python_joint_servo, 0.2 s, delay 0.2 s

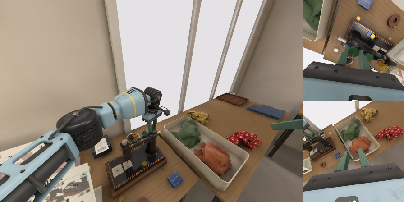R joints 132 96 -89 128 -86 77 22, 376 -409 1249, 66 17 -73, 24 -97 -1, 30. L joints 100 -2 -88 45 -91 92 -84, 574 4 1057, 0 0 -100, -75 66 0, 30. Torso joints 509. Base. Camera 116 2 1464, 89 2 -45, 2 -100 0
right.servo_j([2.306, 1.668, -1.554, 2.241, -1.502, 1.351, 0.377])
right.gripper.move(0.030)
left.servo_j([1.748, -0.035, -1.533, 0.792, -1.590, 1.601, -1.470])
left.gripper.move(0.030)
torso.move(0.509)
base.move(0.000, 0.000, 0.000)

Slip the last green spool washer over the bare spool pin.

left.servo_j([1.735, -0.033, -1.538, 0.794, -1.596, 1.587, -1.471])
left.gripper.move(0.026)
